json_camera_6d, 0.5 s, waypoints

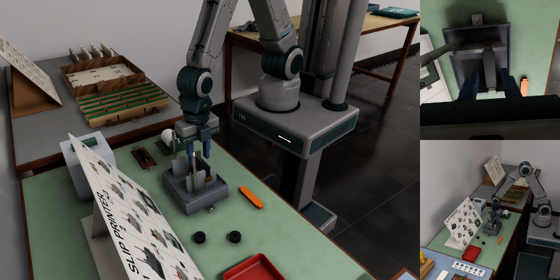R -31 47 825, 2 84 55, 85 -31 43, 38. Base. Camera 610, -2 -83 -55
{"arm": {"position": [-0.031, 0.047, 0.825], "rotation": [-0.531, -0.455, 0.715, 0.847, -0.308, 0.433], "gripper": 0.038}, "base": [0.000, 0.000, 0.000]}

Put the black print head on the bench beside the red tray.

{"arm": {"position": [-0.030, 0.072, 0.840], "rotation": [-0.531, -0.456, 0.715, 0.847, -0.306, 0.434], "gripper": 0.038}, "base": [0.000, 0.000, 0.001]}
